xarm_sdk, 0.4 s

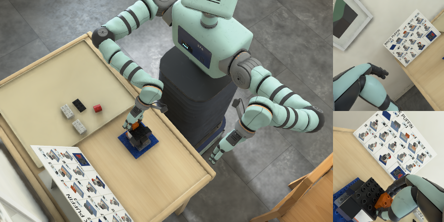R 477 48 965, 0 -1 -100, 100 -7 0, 30, tips 13 16 104, 16 59 105, 4 59 105. L 399 395 1218, 0 0 -100, -100 0 0, 81, tips 13 10 103, 18 -89 104, 3 -90 105. Base. Camera 876 514 2324, -36 -28 -89, -72 69 7
right.set_servo_cartesian([477.0, 47.6, 965.1, -180.0, 0.7, 86.1])
right.set_gripper_position(321)
right.move_thumb(12.5, 16.1, 104.4)
right.move_index(16.3, 59.0, 105.2)
right.move_middle(3.5, 59.3, 105.2)
left.set_servo_cartesian([399.0, 395.5, 1218.1, 179.8, -0.2, -90.0])
left.set_gripper_position(850)
left.move_thumb(12.7, 10.3, 103.3)
left.move_index(17.8, -89.0, 104.3)
left.move_middle(3.5, -89.5, 105.3)
base.move(0.0, 0.0, 0.0)

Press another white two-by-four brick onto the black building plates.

right.set_servo_cartesian([476.9, 47.0, 982.2, -180.0, 0.7, 86.1])
right.set_gripper_position(480)
right.move_thumb(12.5, 10.1, 104.5)
right.move_index(16.8, 67.5, 105.2)
right.move_middle(3.5, 67.5, 105.2)
left.set_servo_cartesian([398.7, 395.4, 1218.0, 179.8, -0.2, -90.0])
